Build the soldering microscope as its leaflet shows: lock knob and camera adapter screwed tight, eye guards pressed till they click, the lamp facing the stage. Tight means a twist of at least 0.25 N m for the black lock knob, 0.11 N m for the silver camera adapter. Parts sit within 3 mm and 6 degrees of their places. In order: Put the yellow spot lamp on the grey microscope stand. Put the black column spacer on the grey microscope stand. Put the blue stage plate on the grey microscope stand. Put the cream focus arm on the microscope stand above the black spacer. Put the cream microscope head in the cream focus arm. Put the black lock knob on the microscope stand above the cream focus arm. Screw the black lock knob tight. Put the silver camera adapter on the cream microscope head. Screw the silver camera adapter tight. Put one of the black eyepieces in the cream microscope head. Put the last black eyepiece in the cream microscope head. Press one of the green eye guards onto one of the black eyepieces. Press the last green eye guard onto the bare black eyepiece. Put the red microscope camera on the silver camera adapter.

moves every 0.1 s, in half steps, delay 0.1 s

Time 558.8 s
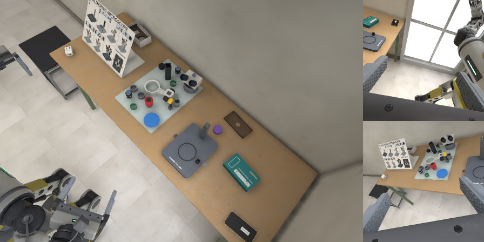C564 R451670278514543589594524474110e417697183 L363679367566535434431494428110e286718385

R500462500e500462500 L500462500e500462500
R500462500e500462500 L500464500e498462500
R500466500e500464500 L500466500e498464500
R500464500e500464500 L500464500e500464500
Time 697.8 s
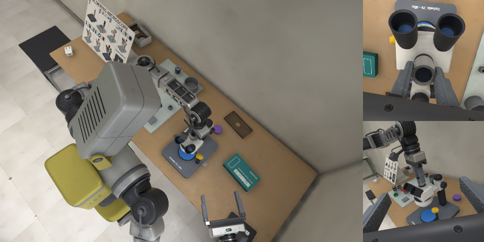C564 R549704278487507599599500513110e491712197 L531733344500600501458500591033e478681392

L500498500502610500500
L500498500502610500500
L500498500502608500500
L500498500502584500500
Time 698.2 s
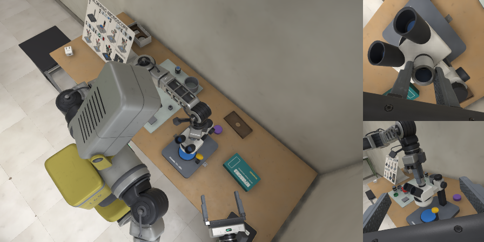C564 R549704278487507599599500513110e491712197 L531733344500600501530499595033e478681392

L500498500502540500500
L500498500500510500500
hold
hold
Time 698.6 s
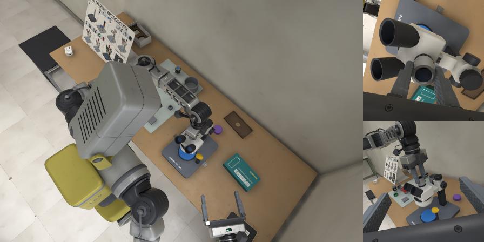C564 R549704278487507599599500513110e491712197 L531733344500600501555500583033e478681392

L500498500502500500514
L500498500502500500513
hold
hold
